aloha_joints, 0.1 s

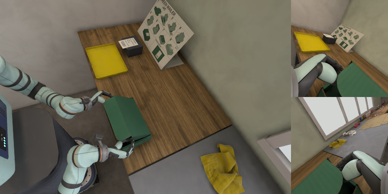R joints 9 21 -32 132 -6 -88 159, 463 -149 900, 80 48 -36, 45 -88 -16, 2, tips 13 31 104, 17 45 105, 3 45 105. L joints 18 12 -46 124 -12 -102 170, 460 61 901, 81 -47 -36, -44 -88 16, 2, tips 12 -31 104, 18 -45 105, 4 -45 105. Torso joints 229. Base. Camera 365 -293 1557, 32 41 -85, 90 -42 14
[0.307, 0.210, -0.798, 2.157, -0.205, -1.775, 2.975, 0.02, 0.012, -0.031, 0.104, 0.018, -0.045, 0.105, 0.004, -0.045, 0.105, 0.151, 0.366, -0.561, 2.299, -0.108, -1.543, 2.773, 0.02, 0.013, 0.031, 0.104, 0.017, 0.045, 0.105, 0.003, 0.045, 0.105, 0.229, 0.000, 0.000, 0.000]

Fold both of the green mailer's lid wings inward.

[0.243, 0.229, -0.820, 2.115, -0.310, -1.640, 2.995, 0.00, 0.014, -0.040, 0.101, 0.017, -0.037, 0.102, 0.004, -0.042, 0.103, 0.073, 0.368, -0.565, 2.255, -0.211, -1.373, 2.762, 0.00, 0.014, 0.041, 0.100, 0.017, 0.038, 0.102, 0.003, 0.041, 0.103, 0.229, 0.000, 0.000, 0.000]
